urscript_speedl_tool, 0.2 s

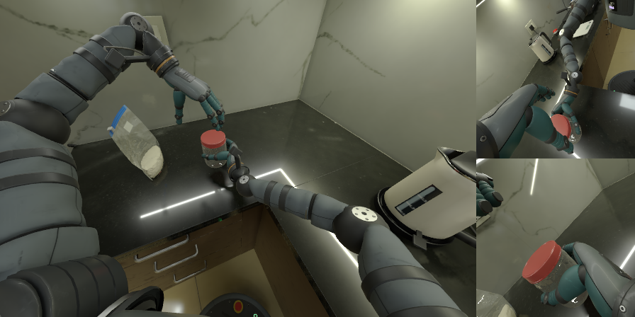R -94 392 445, -86 20 47, 48 -1 88, 79, tips 15 0 124, 21 94 125, 4 94 126, -12 95 122, -27 95 107. L -110 243 381, 1 100 0, -97 1 25, 96, tips 16 13 123, 21 -106 124, 4 -106 125, -13 -107 122, -28 -105 102. Camera 1304, 0 71 71, 100 0 0

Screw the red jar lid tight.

speedl(in_tool([0.015, 0.159, 0.023, -0.12, 0.03, 0.04]), a=5) # right
rq_move(85) # right
set_thumb([0.000, 0.000, 0.000]) # right
set_index([0.000, 0.000, 0.000]) # right
set_middle([0.000, 0.000, 0.000]) # right
set_ring([0.000, 0.000, 0.000]) # right
set_little([0.000, 0.000, 0.000]) # right
speedl(in_tool([0.050, 0.003, -0.058, 0.01, -0.01, -0.30]), a=5) # left
rq_move(0) # left
set_thumb([0.000, 0.000, 0.000]) # left
set_index([0.000, 0.000, 0.000]) # left
set_middle([0.000, 0.000, 0.000]) # left
set_ring([0.000, 0.000, 0.000]) # left
set_little([0.000, 0.000, 0.000]) # left
